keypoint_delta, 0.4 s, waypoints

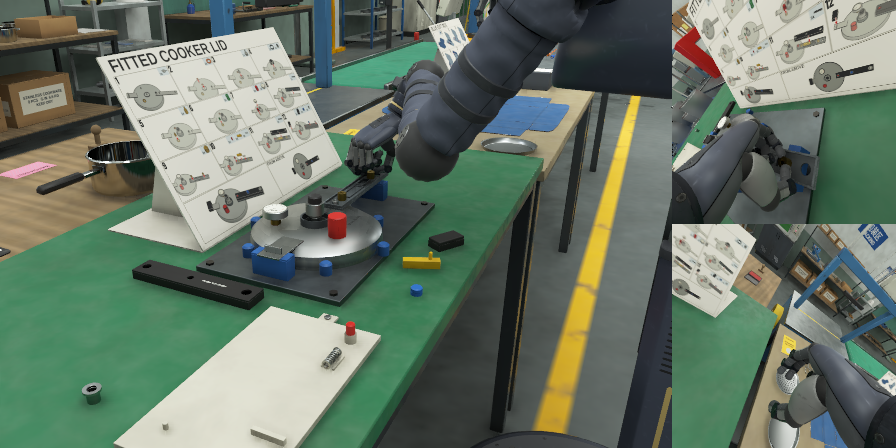R 375 145 1499, 0 100 0, -82 0 58, 40, tips 15 19 124, 24 75 125, 6 74 125, -10 40 66, -21 39 60. L 65 403 1174, 0 100 -1, 97 0 25, 4, tips 18 -32 106, 18 -58 108, 7 -44 72, -10 -40 64, -21 -40 58. Camera 457, 0 39 92, 100 1 0

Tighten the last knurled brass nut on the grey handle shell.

R500500500504500497496500502t500500500r500500499l500500500 L500500500496500494503500508t500494498i501508496m500500496r500500496l501500496
